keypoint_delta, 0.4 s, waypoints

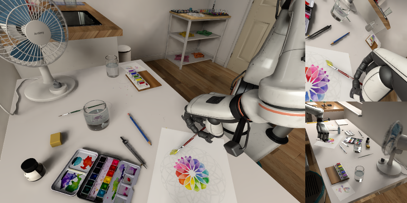R 182 394 325, 16 98 14, -63 -1 78, 0, tips 24 56 155, 27 77 156, 9 64 89, -15 61 80, -31 58 73. Base. Camera 436, 4 63 77, 100 -7 0

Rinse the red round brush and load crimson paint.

R512502508499500500499500500t501505497i501495497m500500500r501500500l501501500 B500500500
